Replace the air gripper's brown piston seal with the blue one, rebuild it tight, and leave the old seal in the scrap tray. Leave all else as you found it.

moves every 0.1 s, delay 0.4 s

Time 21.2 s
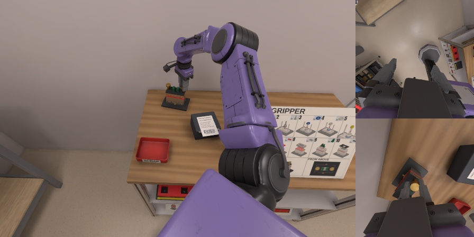C549 R508637417501600500563500422024e537547346 L365542202500600500564500577094e447504200 E450549

R500500500500417500500
R500500500500417500500
R500500500500417500500
R500500500500416500500e512513502
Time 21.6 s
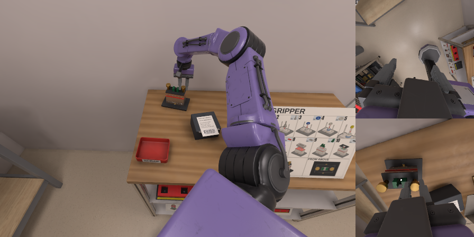C549 R508637417500600500600500500024e542550347 L365542202500600500564500577094e447504200 E450549

R500500500500416500500
R500500500499424500500
R500501500499466500500
R500501500500515500517e499501501
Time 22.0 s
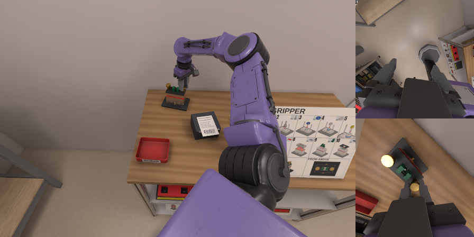C549 R508637417500600500563500578024e547554348 L365542202500600500564500577094e447504200 E450549

R500501500500554500500
R500500500500573500500
R500499500500580500500
R500499499500582500500
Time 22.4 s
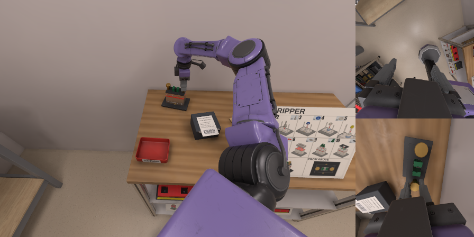C549 R508637417500600500490500600024e549557348 L365542202500600500564500577094e447504200 E450549

R500499500500583500500e488489498
R500500500500583500500
R500500500500584500500
R500499500500584500500
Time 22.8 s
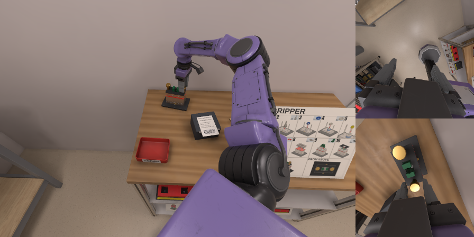C549 R508637417500600500551500586041e547555348 L365542202500600500564500577094e447504200 E450549

R500499500500584500500e485489497
R500499500500583500500
R500499500500583500500
R501500500500583500500
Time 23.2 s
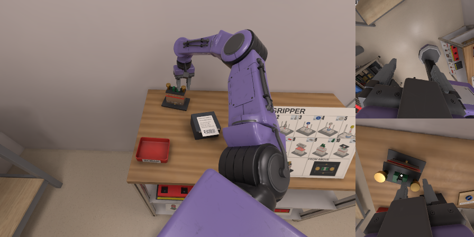C549 R508637417500600500599500514041e543551347 L365542202500600500564500577094e447504200 E450549

R501500500500583500500
R500500500500575500474
R500499500500534500500e493497498
R500499500500486500500
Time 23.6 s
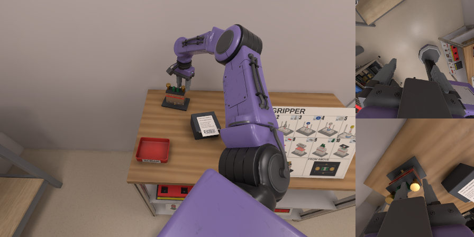C549 R508637417500600499573500431041e538548347 L365542202500600500564500577094e447504200 E450549

R500499500500447500500
R500499500501427500500
R500499500500420500500e522510504
R500499500500417500500
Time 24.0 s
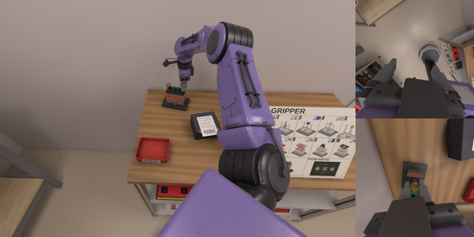C549 R508637417500600499504499400024e532545345 L365542202500600500564500577094e447503200 E450549

R500499500500417501500
R500499500500417501500
R500499500500417501500
R500500500500416501500
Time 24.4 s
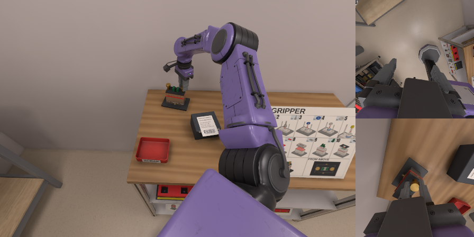C549 R508637417500600500562499422024e536547346 L365542202500600500564500577094e447504200 E450549

R500500500500416500500e515514503
R500500500500416501500
R500500500500417501500
R500500500500417501500
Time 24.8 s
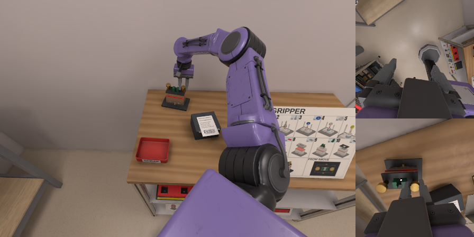C549 R508637417500600500600500499024e542550347 L365542202500600500564500577094e447503200 E450549

R500500500500417500500e511514502
R500500500500421500500
R500500500500441500500
hold
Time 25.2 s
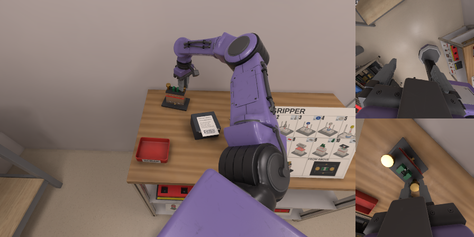C549 R508637417500600500563500578024e547554348 L365542202500600500564500577094e447504200 E450549

hold
hold
R500500500500498500500
hold
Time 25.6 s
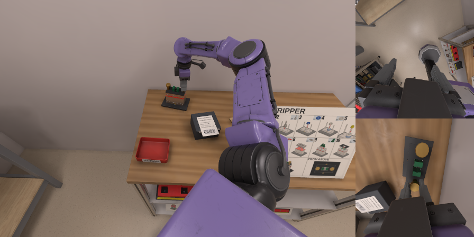C549 R508637417500600500485500599024e550558348 L365542202500600500564500577094e447504200 E450549

hold
hold
R500500500500525500518
R500500500500550500500
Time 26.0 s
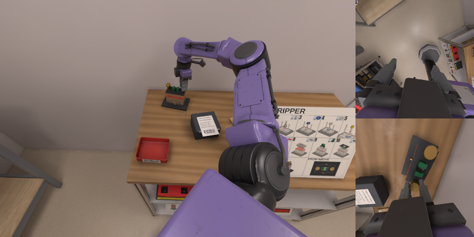C549 R508637417500600500472500596024e550558348 L365542202500600500564500577094e447504200 E450549

R500500500500570500500
R500499500500579500500e492490499
R500499500500582500500
R500499500500583500500
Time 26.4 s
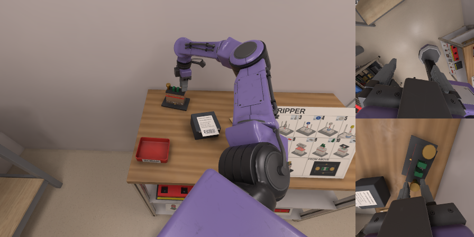C549 R508637417500600500482500598042e550558348 L365542202500600500564500577094e447504200 E450549

R500499500500583500500
R501500500500583500500e487488498
R501500500500583500500
R500499500500584500500
